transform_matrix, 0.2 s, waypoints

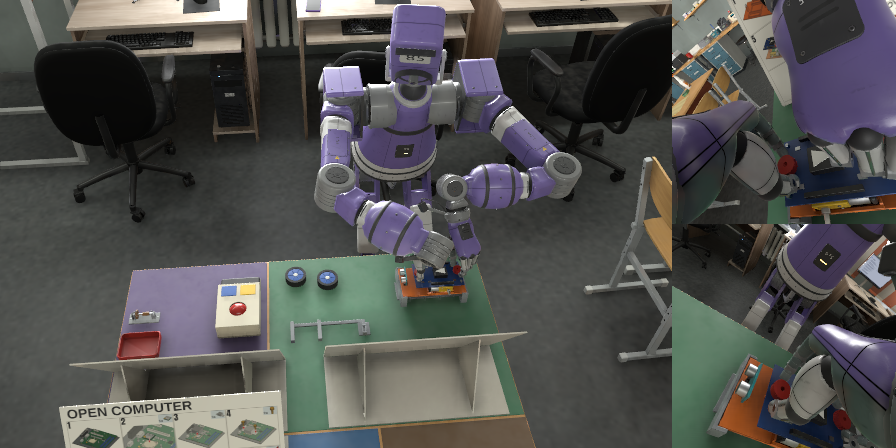R 452 -21 81, 0 0 -100, -99 12 1, 15, tips 15 26 124, 15 68 125, 6 43 74, -10 41 66. L 451 83 82, 0 0 -100, -95 -30 0, 13, tips 16 -27 124, 15 -66 125, 7 -44 68, -10 -40 62. Base. Camera 1549 -325 1363, -71 5 -70, 8 100 -1
right matrix: -0.118 -0.993 -0.005 0.452 -0.993 0.118 0.001 -0.021 0.000 0.005 -1.000 0.081; gripper: 0.015; thumb: 0.015 0.026 0.124; index: 0.015 0.068 0.125; middle: 0.006 0.043 0.074; ring: -0.010 0.041 0.066
left matrix: 0.300 -0.954 -0.001 0.451 -0.954 -0.300 0.002 0.083 -0.002 0.000 -1.000 0.082; gripper: 0.013; thumb: 0.016 -0.027 0.124; index: 0.015 -0.066 0.125; middle: 0.007 -0.044 0.068; ring: -0.010 -0.040 0.062
base: 0.000 0.000 0.000

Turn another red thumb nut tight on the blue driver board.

right matrix: -0.119 -0.993 -0.002 0.453 -0.993 0.119 -0.003 -0.021 0.003 0.001 -1.000 0.081
left gripper: 0.014; thumb: 0.015 -0.026 0.124; index: 0.014 -0.067 0.125; middle: 0.006 -0.044 0.069; ring: -0.010 -0.040 0.065
